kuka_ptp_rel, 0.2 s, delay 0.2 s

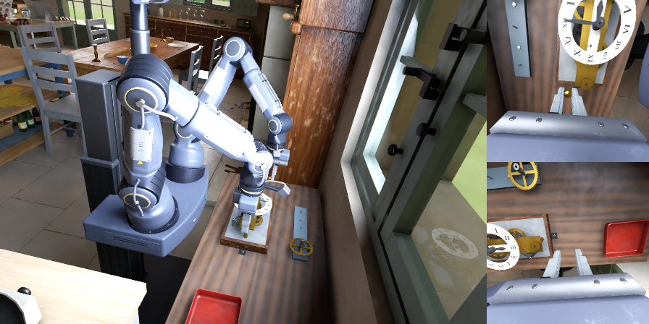R joints -9 13 4 119 -25 55 28, 361 -179 169, 0 0 -100, 1 -100 0, 28. L joints -3 24 12 113 -31 53 -54, 401 153 137, 0 0 -100, -100 0 0, 14. Torso joints 465. Base. Camera 404 -833 750, -10 86 -50, 98 18 12

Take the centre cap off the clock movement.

R: PTP_REL {A1 -4.89, A2 4.05, A3 1.81, A4 -1.45, A5 -0.20, A6 -0.23, A7 7.21}
L: PTP_REL {A1 3.95, A2 3.12, A3 -2.13, A4 -0.78, A5 -1.77, A6 -4.14, A7 -3.55}
L: GRIP(0.0)
